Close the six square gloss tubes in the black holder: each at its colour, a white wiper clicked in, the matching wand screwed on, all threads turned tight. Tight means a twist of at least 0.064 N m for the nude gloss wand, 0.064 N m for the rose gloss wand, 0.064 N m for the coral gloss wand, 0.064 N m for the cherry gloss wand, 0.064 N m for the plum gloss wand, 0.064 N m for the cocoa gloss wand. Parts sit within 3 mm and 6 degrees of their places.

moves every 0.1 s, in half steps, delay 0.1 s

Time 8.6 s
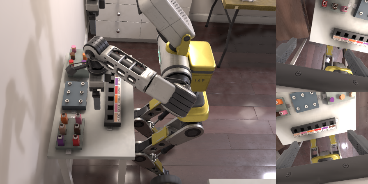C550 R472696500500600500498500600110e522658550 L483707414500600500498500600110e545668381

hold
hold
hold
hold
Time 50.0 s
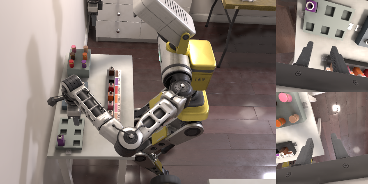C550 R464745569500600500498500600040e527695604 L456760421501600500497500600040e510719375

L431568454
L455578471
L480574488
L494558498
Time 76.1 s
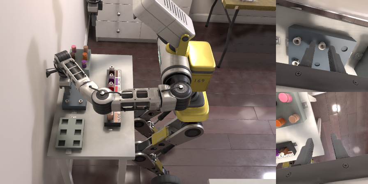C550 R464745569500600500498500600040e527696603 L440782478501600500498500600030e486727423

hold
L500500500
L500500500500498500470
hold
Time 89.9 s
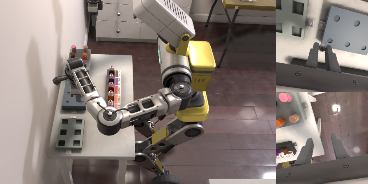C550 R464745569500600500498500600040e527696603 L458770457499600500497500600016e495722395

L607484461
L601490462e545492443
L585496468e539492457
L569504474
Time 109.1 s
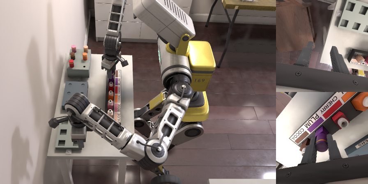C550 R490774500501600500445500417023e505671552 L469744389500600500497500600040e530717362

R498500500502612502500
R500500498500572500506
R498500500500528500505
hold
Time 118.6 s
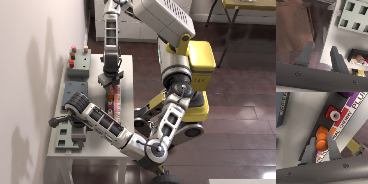C550 R491772472500600501582500558023e492687538 L469744389500600500497500600040e530717362

R500504498498620500500
R500504498500620500500
R500504498500618500500
R500504498500618500500e531464471
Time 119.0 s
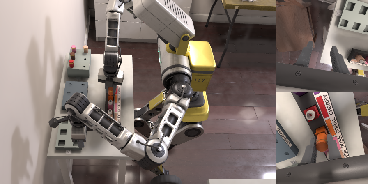C550 R491772473500600500599500485023e497680534 L469744389500600500497500600040e530717362

R500504498500618500500
R500504498500618502500
R500504500500620502500
R500504500500620500500
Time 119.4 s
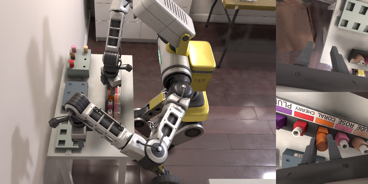C550 R491772472500600500543500410023e503673528 L469744389500600500497500600040e530717362

R498504500500618500500e516490482
R498504500500618500500e502500496
R500504500500618500500e500502498
R500504500500620500500e500500496
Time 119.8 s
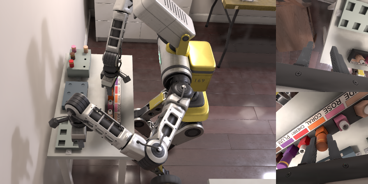C550 R491773472500600500458500409023e507670524 L469745389500600500497500600040e530717362

R500504500502612500500e508496490
R500504500500570500500
R500504500500526500500
hold
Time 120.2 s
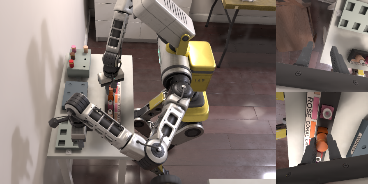C550 R491773472500600500409500458023e509669523 L469745389500600500497500600040e530717362

hold
R500500500
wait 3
R500502500500450500510
R500504500500400500508
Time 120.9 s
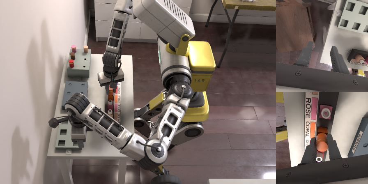C550 R491773472500600500407500463023e509669523 L469744389500600500497500600040e530717362

R500504500500380500500
R500500500500380500500
R500500500500380500500
R500500500500380500500
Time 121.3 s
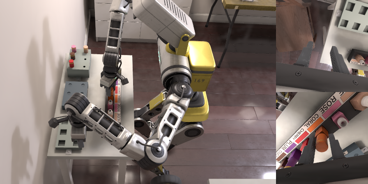C550 R491773472500600500463500407031e502675529 L469744389500600500497500600040e530717362

R500500500500380500500
R500500500500380500500
R500502500500380500500
R500502500500380500500e482530518
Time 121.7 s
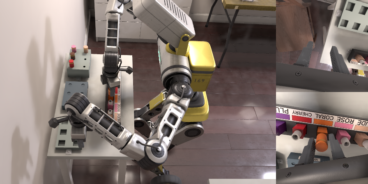C550 R491773472500600500550500413031e495683535 L469744389500600500497500600040e530717362

R500500500500380500500
R500500500500380500500
R500500500500380500500
R500500500500380498500e488526512
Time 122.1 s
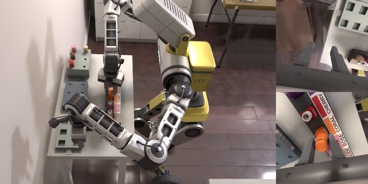C550 R491773472500600500596500474031e491690539 L469745389500600500497500600040e530717362

R500500500500380498500
R500500500500380500500
R500500500500380500500
R500500500500396500489e494516506
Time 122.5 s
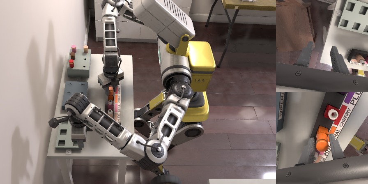C550 R491773472500600500574500567031e488696541 L469744389500600500497500600040e530717362

R500500500500478500500
R502502500500568500500
R500502500500612500500
R500502500500620500500e510472490
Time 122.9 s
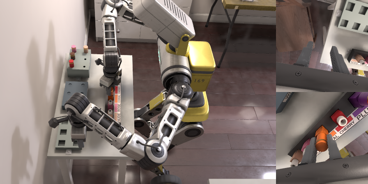C550 R491773472500600500552500586023e488697541 L469744389500600500497500600040e530717362

R500502500500622500496
R500502500500622500500
R500502500500620500500
R500502498500620500500e516468484
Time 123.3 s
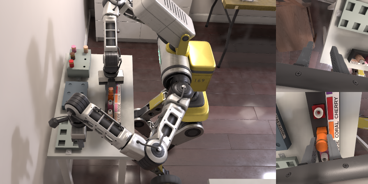C550 R491773472500600500600500502023e490691539 L469745389500600500497500600040e530717362

R500502498500620500500
R500502498500620500500
R500502500500620500500
R500502500498622500500e527464479
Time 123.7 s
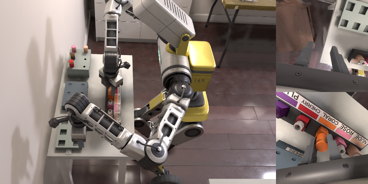C550 R491773472500600501565500424023e494685536 L469744389500600500497500600040e530717362

R500502498500620502500
R500502498500620502500
R500502498500620500500
R500502500500620500500
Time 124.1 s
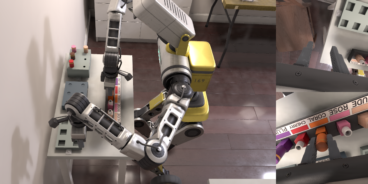C550 R491773472500600500480500402023e500677531 L469744389500600500497500600040e530717362

R500502500500620500500
R500502500500604500510
R500502500500522500508
R500500500500432500500
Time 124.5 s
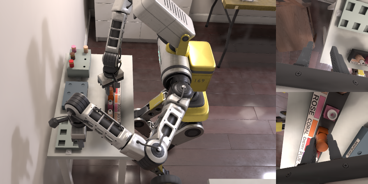C550 R491773472500600500413500450033e506671525 L469744389500600500497500600040e530717362

R500500500500388500500
R500500500500378502500
R500500500500378500500
R500500500500380500500
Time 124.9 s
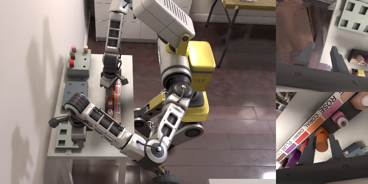C550 R491774472500600500463500407031e501676530 L469744389500600500497500600040e530717362

R498500500500380500500
R500500500500380500500
R500500500500380500500e480530518
R500500500500380500500
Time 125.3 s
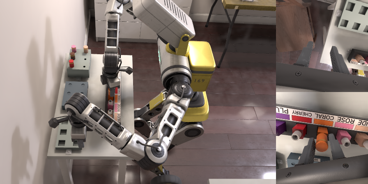C550 R491773472500600500549500413031e494684535 L469744389500600500497500600040e530717362

R500500500500380500500
R500500500500380500500
R500500500500380500500e488526512
R500500500500380500500
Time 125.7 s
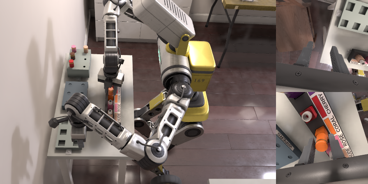C550 R491773472500600500596500473031e490691539 L469745389500600500497500600040e530717362

R500502500500380500500
R500502500500380498500
R500500500500378500500e492522506
R500500500500396500489
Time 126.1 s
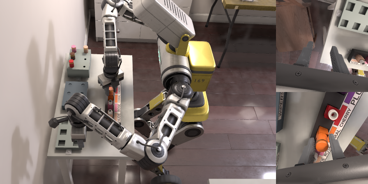C550 R491774472500600500574500567031e488697541 L469744389500600500497500600040e530717362

R500500500500478500500
R500500500500568500500
R500502500500612500500e510474490
R500502500500620500495
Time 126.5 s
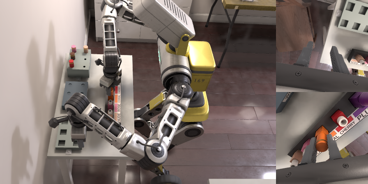C550 R491773472500600500560500580023e488698541 L469744389500600500497500600040e530717362

R500500500500622500500
R500500500500622500500
R500500500500620500500e514470486
R500500498500620500500
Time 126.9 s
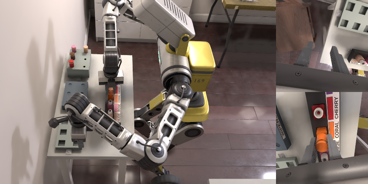C550 R491774472500600500600500502023e490692540 L469745389500600500497500600040e530717362

R500500498500620500500
R500500498500620500500
R500500500500620500500e522464481
R500500500500622500500
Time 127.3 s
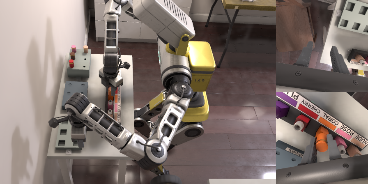C550 R491774472500600501565500424023e493686536 L469744389500600500497500600040e530717362

R500500498500622502500
R500500498500620502500
R500500500500620500500
R500500500500620500500
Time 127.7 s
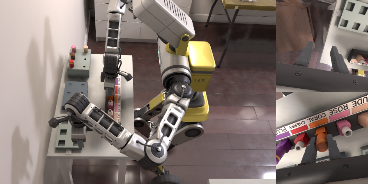C550 R491774472500600501491501400023e499678531 L469744389500600500497500600040e530717362

R500500498500620500500
R500500498500612502500
R500500500500572500500
R500500500500528500500
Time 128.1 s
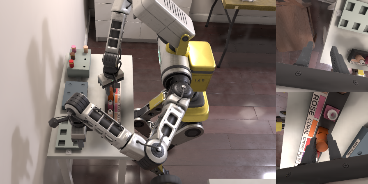C550 R491774472500600500413500451024e506672525 L469744389500600500497500600040e530717362

hold
hold
R500500500500502500517
hold
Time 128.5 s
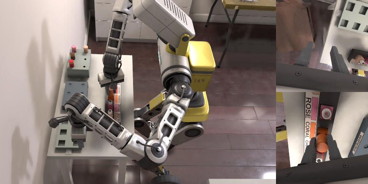C550 R491774472500600500408500462023e507671524 L469745389500600500497500600040e530717362

hold
hold
hold
hold
R500480500500472500500
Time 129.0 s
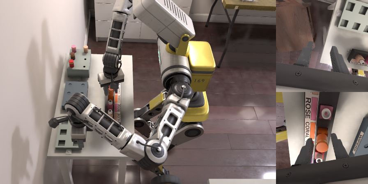C550 R491774472500600500407500463040e507671524 L469744389500600500497500600040e530717362

R498460504500440500500
R492448518500414500500
R483448534500396500500
R473460551500386500500
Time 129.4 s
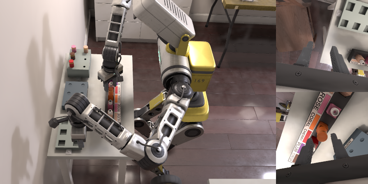C550 R490767474500600500428500430040e505671531 L469745389500600500497500600040e530717362

R466474563500384500500
R464484569500384500500
R464488571500384500500e488534582
R464492571502386500500
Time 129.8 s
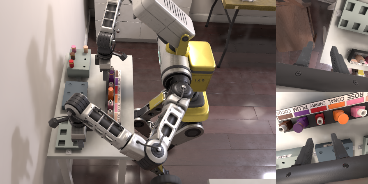C550 R483760488500600499516499401040e500677551 L469745389500600500497500600040e530717362

R464494571502386500500
R462494571500384500500
R462496571500384500500e506538566
R464498571500384500500e511534560
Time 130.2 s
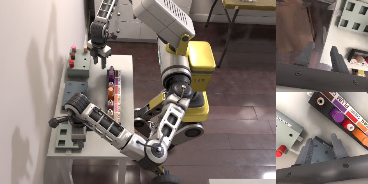C550 R476758502500600500579500439040e499686568 L469745389500600500497500600040e530717362

R464500571500384500500e513534556
R462502571500384500500e515536552
R464502569500384500500e515534544
R464504569500386500500e515532540
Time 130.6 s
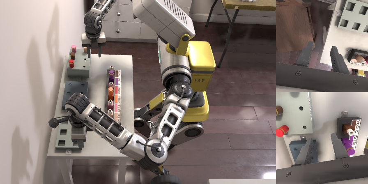C550 R467758519500600500595500530040e502693580 L469745389500600500497500600040e530717362

R464506567500388502500e515530536
R464508567500388502500e515528532
R466510567502390500500e513528526
R466522569502406500500e513526524
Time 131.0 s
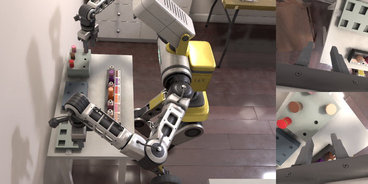C550 R459760534500600500542500591040e505700589 L469744389500600500497500600040e530717362

R464534569500426500500
R475550547500456500500
R490560520500482500500
R498552502
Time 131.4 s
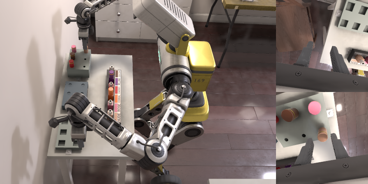C550 R453768546501600500498500600040e507706593 L469744389500600500497500600040e530717362

R500536500
R502518500
hold
R500500498
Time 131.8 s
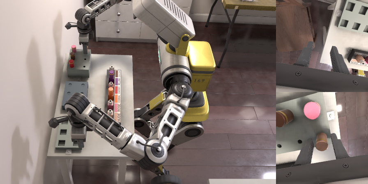C550 R453775546500600500497500600040e507710594 L469745389500600500497500600040e530717362

hold
hold
hold
R500500500500500500480
hold
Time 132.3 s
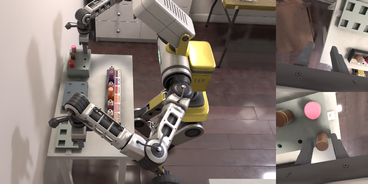C550 R453775546500600500498500600040e507710594 L469745389500600500497500600040e530717362

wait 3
R500500500500500500495
hold
R500496500
R500488500
R500470500
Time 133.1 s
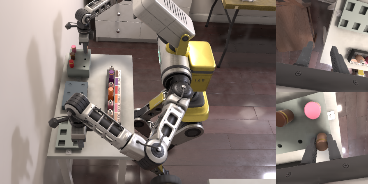C550 R453775546500600500497500600023e507710594 L469745389500600500497500600040e530717362

R500446500
R500414498
R508404480e502458488
R526432435e489456472
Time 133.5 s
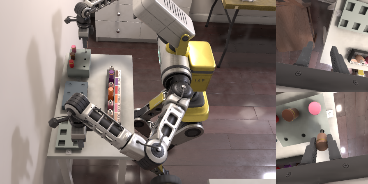C550 R453763546500600500498500600023e508706593 L469745389500600500497500600040e530717362

R538466395502490500500
R545484381502470500500
R545490379500454500500
R545492379498448500500
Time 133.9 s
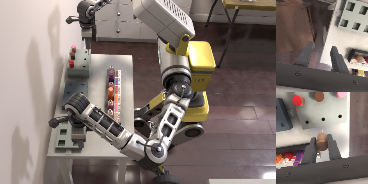C550 R459753530500600501492499600023e503698585 L469745389500600500497500600040e530717362

R545494379498446498500e462482425
R545494379498446498500
R545494379500446500500
R547496379500446500500
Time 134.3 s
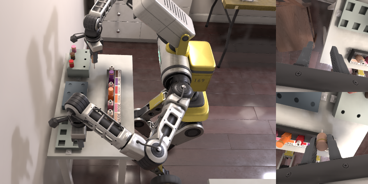C550 R470751501500600500450500586023e494695568 L469744389500600500497500600040e530717362

R547498381498448500500e478496397
R545500381498448500500e486496396
R543500381498448500500e493502390
R543504381498448500500e499508388
